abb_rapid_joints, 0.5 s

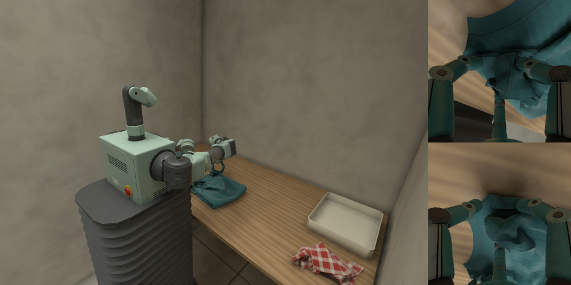R joints 86 -3 -105 54 -111 80 -30, 612 60 845, 13 8 -99, -42 -90 -13, 56, tips 0 -36 147, 31 18 146, -31 18 147. L joints 67 33 -80 118 -139 104 36, 407 78 844, -1 -18 -98, 97 -23 3, 55, tips 0 36 147, 31 -18 147, -31 -18 147. Torso joints 353. Base. Camera -364 -706 1531, 73 59 -36, 63 -78 2
T_ROB_R: MoveAbsJ [86.4,-2.9,-105.0,53.7,-110.9,80.3,-29.9], vmax, fine, tool0;
T_ROB_R: g_MoveTo 55.6;
T_ROB_R: Set_thumb [0.0,-35.9,146.6];
T_ROB_R: Set_index [30.8,18.0,146.5];
T_ROB_R: Set_middle [-31.0,18.0,146.5];
T_ROB_L: MoveAbsJ [67.3,32.8,-80.1,118.1,-139.3,104.4,36.1], vmax, fine, tool0;
T_ROB_L: g_MoveTo 55.3;
T_ROB_L: Set_thumb [0.0,35.7,146.8];
T_ROB_L: Set_index [30.7,-18.0,147.0];
T_ROB_L: Set_middle [-30.9,-17.9,147.0];
Set_torso [353.4];
Set_base [0.0,0.0,0.0];

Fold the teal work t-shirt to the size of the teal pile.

T_ROB_R: MoveAbsJ [86.5,-4.2,-103.1,52.9,-111.6,78.6,-23.1], vmax, fine, tool0;
T_ROB_R: g_MoveTo 66.3;
T_ROB_R: Set_thumb [0.0,-42.2,146.7];
T_ROB_R: Set_index [35.8,21.0,146.5];
T_ROB_R: Set_middle [-36.0,21.1,146.6];
T_ROB_L: MoveAbsJ [71.1,33.3,-82.5,120.0,-140.8,110.9,40.4], vmax, fine, tool0;
T_ROB_L: g_MoveTo 65.7;
T_ROB_L: Set_thumb [0.0,41.0,146.8];
T_ROB_L: Set_index [35.8,-20.8,147.0];
T_ROB_L: Set_middle [-36.0,-21.1,147.1];
Set_base [0.0,0.1,0.0];
